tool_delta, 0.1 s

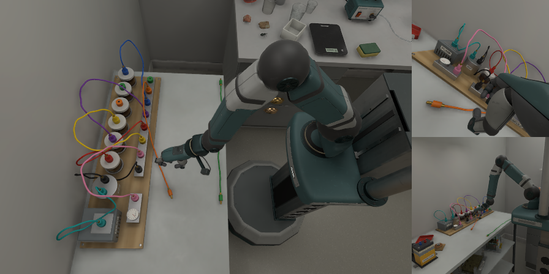R -81 899 311, -17 98 -9, -98 -16 7, 16, tips 17 25 107, 17 68 108, 7 43 74. Base. Camera 994, 5 90 44, 100 -6 0

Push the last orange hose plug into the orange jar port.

R539499530509489474499t501500500i500501500m500500500 B500500500
